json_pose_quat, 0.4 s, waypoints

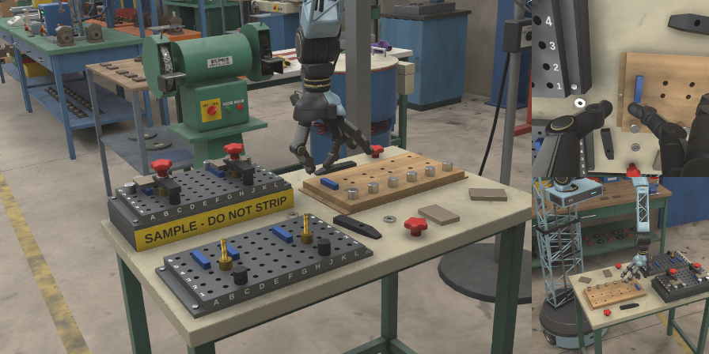R 740 58 94, 1 0 -100, -36 -93 0, 24, tips 0 -25 176, 30 123 159, 0 22 178, -30 124 157. Camera -29 1169 570, 60 -72 -35, -78 -63 -6
{"arm": {"position": [0.740, 0.058, 0.094], "rotation": [0.000, -0.983, 0.186, -0.004], "gripper": 0.024, "thumb": [0.000, -0.025, 0.176], "index": [0.030, 0.123, 0.159], "middle": [0.000, 0.022, 0.178], "ring": [-0.030, 0.124, 0.157]}}

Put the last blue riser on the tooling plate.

{"arm": {"position": [0.740, 0.017, 0.064], "rotation": [0.000, -0.983, 0.186, -0.003], "index": [0.030, 0.125, 0.157], "ring": [-0.030, 0.124, 0.156]}}
